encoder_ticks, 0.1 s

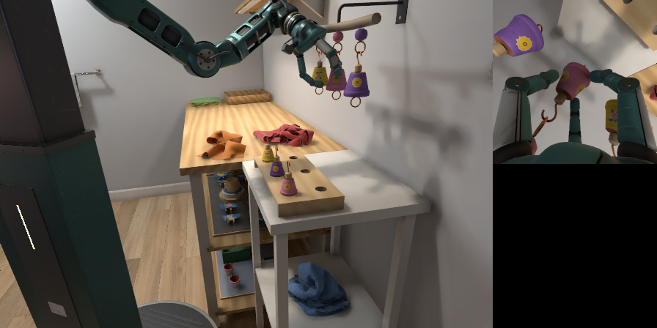R joints 45 45 78 -63 -98 -89, 382 -516 301, 2 -56 -83, 85 44 -28, 58, tips 0 -38 153, 31 18 152, -33 19 153. Torso joints 745. Base. Camera -491 -588 386, 87 33 -36, 34 -94 -6
2558,2555,2936,1332,933,1031,58,0,-38,153,31,18,152,-33,19,153,745,0,0,2048

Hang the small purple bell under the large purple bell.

2550,2540,2964,1327,921,1022,58,0,-38,153,32,19,153,-32,19,153,745,0,0,2048
